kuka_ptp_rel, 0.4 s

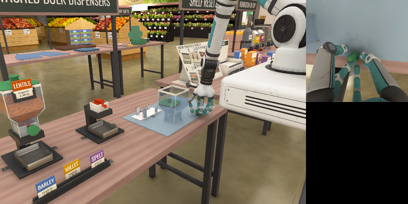R joints 31 51 109 17 19 90, 485 -225 25, 7 7 -99, -73 -68 -10, 46, tips 0 -43 147, 14 -3 150, 15 20 146, -15 20 146, -14 -1 149. Torso joints 748. Base. Camera -86 694 480, 66 -66 -36, -71 -71 -1

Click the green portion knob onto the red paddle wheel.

PTP_REL {A1 -2.29, A2 0.39, A3 -0.97, A4 -14.16, A5 1.21, A6 15.60}
GRIP(46.3)
SET_little({little_x 0.0, little_y 0.9, little_z 0.0})
